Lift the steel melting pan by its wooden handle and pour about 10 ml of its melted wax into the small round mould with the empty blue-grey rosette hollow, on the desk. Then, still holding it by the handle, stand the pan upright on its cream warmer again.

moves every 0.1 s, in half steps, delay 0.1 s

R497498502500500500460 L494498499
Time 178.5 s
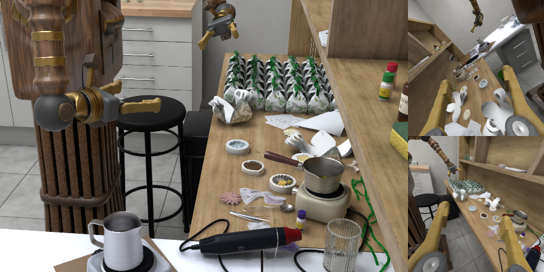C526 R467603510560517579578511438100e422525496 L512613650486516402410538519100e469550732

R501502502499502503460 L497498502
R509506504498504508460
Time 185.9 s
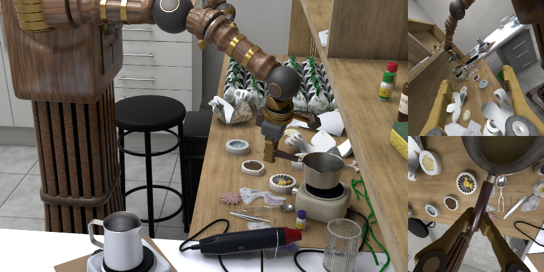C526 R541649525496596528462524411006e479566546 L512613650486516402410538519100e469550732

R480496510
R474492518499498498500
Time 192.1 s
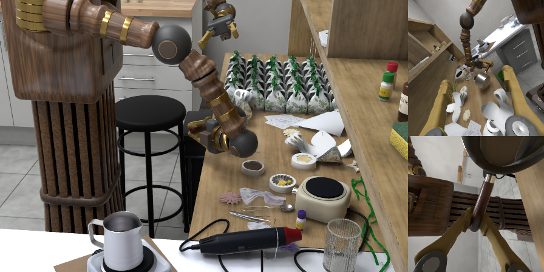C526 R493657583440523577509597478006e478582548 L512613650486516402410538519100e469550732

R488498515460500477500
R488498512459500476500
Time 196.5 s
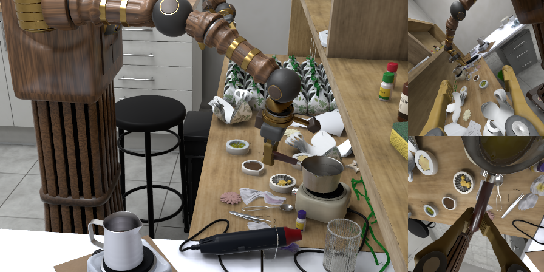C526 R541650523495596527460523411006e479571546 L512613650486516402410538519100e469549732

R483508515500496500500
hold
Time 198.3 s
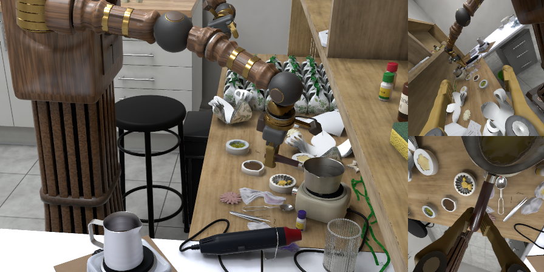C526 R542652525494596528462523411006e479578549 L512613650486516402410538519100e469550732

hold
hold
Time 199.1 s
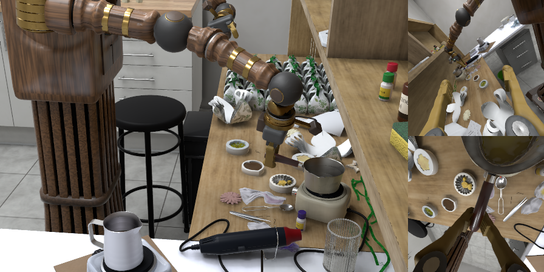C526 R542652525494596528462523411006e479578549 L512613650486516402410538519100e469550732

hold
hold
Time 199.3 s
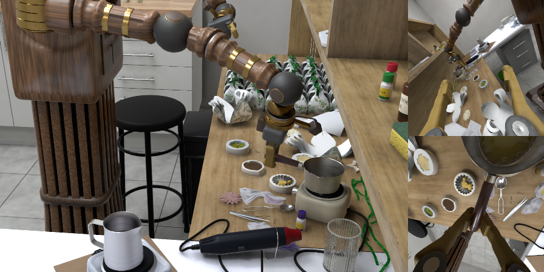C526 R542652525494596528462523411006e479578549 L512613650486516402410538519100e469550732

R478494502500502500540
R478492499500502500540
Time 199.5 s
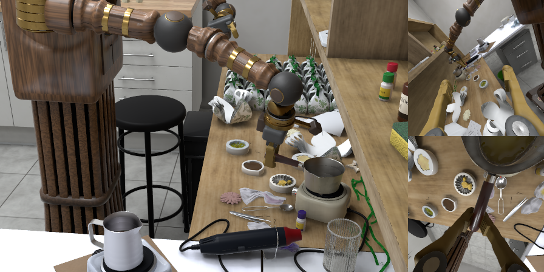C526 R542652525494596528462523411006e479578549 L512613650486516402410538519100e469550732

R480486498500502500540
R478482495500504500540
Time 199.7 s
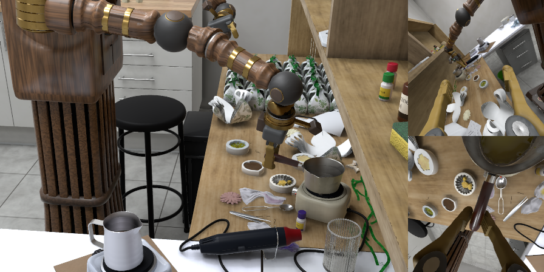C526 R542651525494596528462523411034e479577548 L512613650486516402410538519100e469550732

R477476493498504497540
R475470494498502492540e500498507
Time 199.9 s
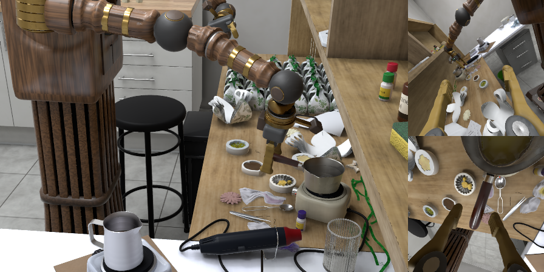C526 R542650524495596528462524411075e479576549 L512613650486516402410538519100e469550732

R468460494494500487525e504484537
R452456487492500484500e506480555
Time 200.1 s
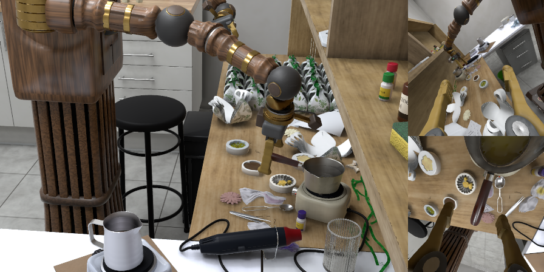C526 R541647524498596527463524410100e480574554 L512613650486516402410538519100e469550732

R440450478493502481500
R426450475492502479500
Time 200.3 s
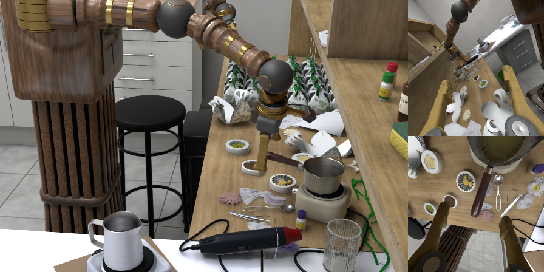C526 R537644523503597525464524410100e480570562 L512613650486516402410538519100e469550732

R420448474491500477500
R412454472489500479500
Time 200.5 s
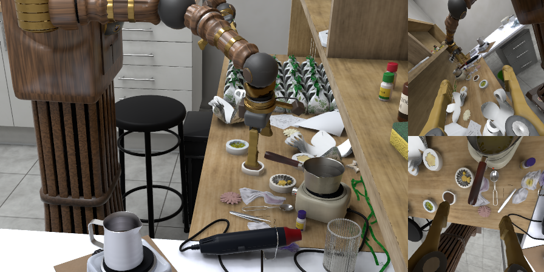C526 R531640521509597522465524409100e480566568 L512613650486516402410538519100e469550732

R413460473490500480500e496476531
R427470477493500485500e498490513
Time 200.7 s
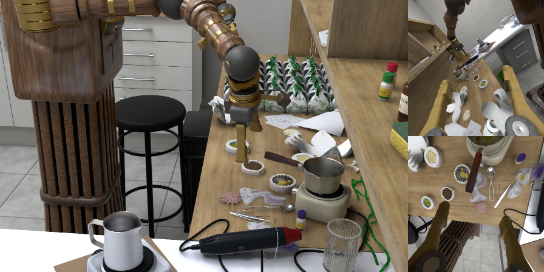C526 R524636518515597519466524409100e479562573 L512613650486516402410538519100e469550732

R446480484
R469488491498498497500
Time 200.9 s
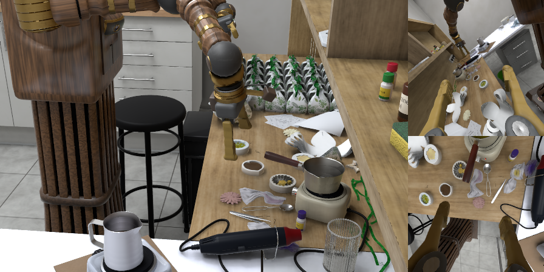C526 R520635517519596518467524409100e479561574 L512613650486516402410538519100e469549732

hold
hold
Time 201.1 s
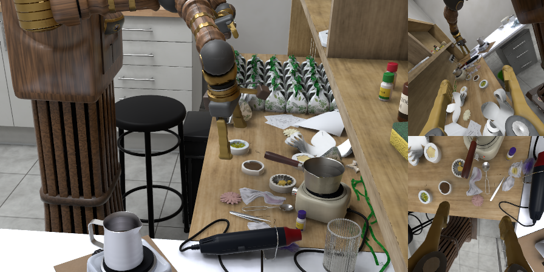C526 R518634516519596518468523408100e478560575 L512613650486516402410538519100e469549732

R494498499500500500500
hold
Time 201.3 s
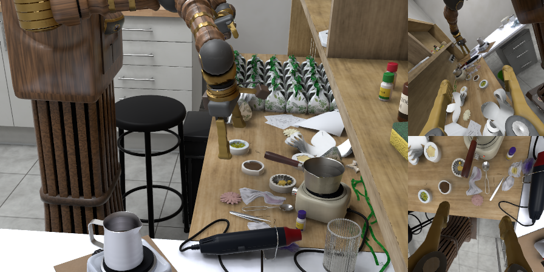C526 R518634516519597518468523408100e478560575 L512613650486516402410538519100e469549732

hold
hold
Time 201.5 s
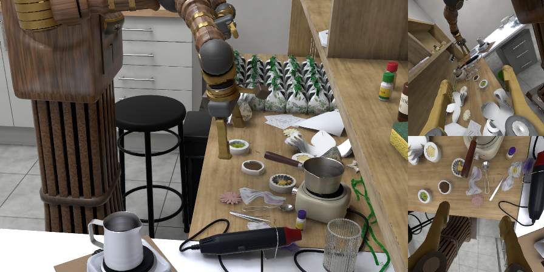C526 R518634516519597518468523408100e478560575 L512613650486516402410538519100e469549732

hold
hold
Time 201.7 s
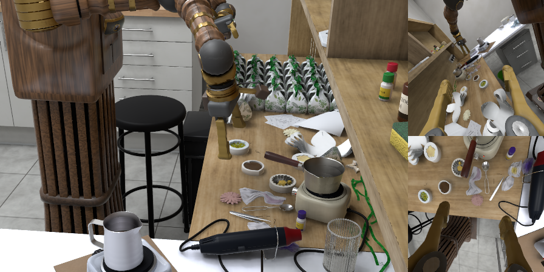C526 R518634516519596518468523408100e478560575 L512613650486516402410538519100e469549732

hold
hold
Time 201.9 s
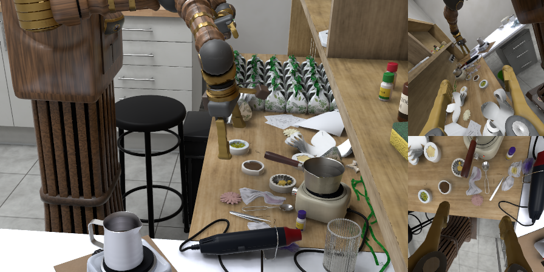C526 R518634516519596518468523408100e478560575 L512613650486516402410538519100e469549732

hold
hold
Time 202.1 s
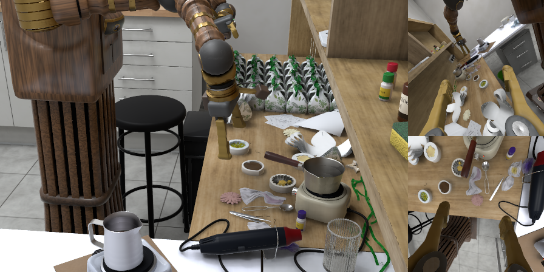C526 R518634516519597518468523408100e478560575 L512613650486516402410538519100e469549732

hold
hold
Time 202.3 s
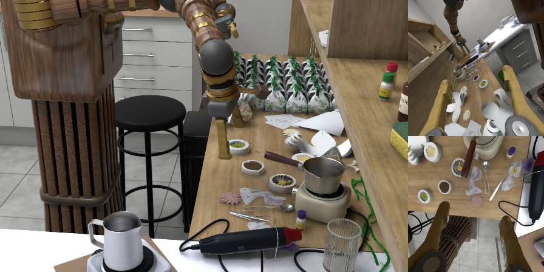C526 R518634516519597518468523408100e478560575 L512613650486516402410538519100e469549732

hold
hold
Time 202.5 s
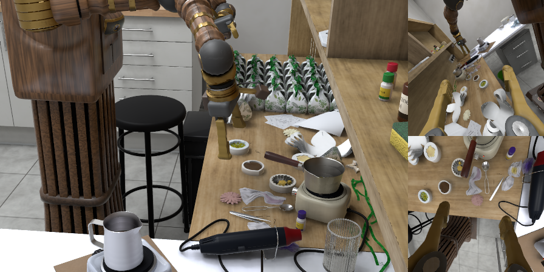C526 R518634516519597518468523408100e478560575 L512613650486516402410538519100e469549732

hold
hold
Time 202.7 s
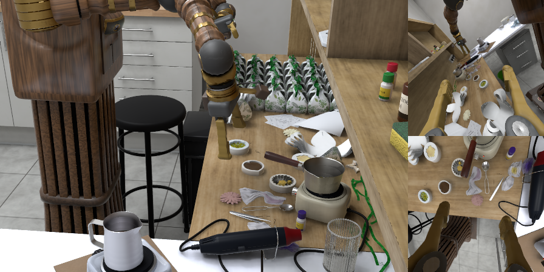C526 R518634516519597518468523408100e478560575 L512613650486516402410538519100e469549732

hold
hold
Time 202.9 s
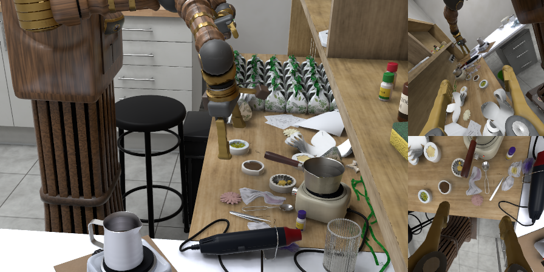C526 R518634516519597518468523408100e478560575 L512613650486516402410538519100e469549732

hold
hold
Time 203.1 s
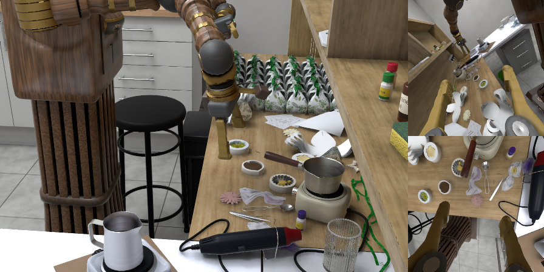C526 R518634516519597518468523408100e478560575 L512613650486516402410538519100e469549732

done
